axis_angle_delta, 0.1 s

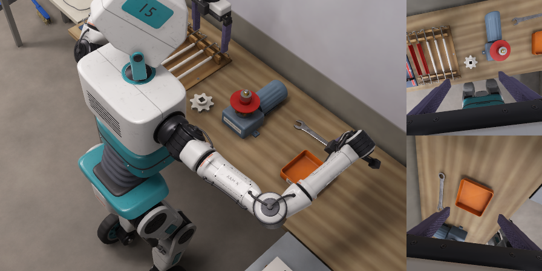R 397 -494 171, 12 38 -92, -95 -23 -22, 128. L 372 18 359, 0 0 -100, 0 -100 0, 128. Base. Camera -497 -899 1495, 41 44 -80, 75 -66 2

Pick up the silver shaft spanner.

right position: 2.4 2.3 -2.3; rotation: 0.18 0.86 -0.48 4.2
left position: 0.0 0.1 -0.1; rotation: 0.01 0.83 0.55 0.1
base: 0.0 0.0 0.0
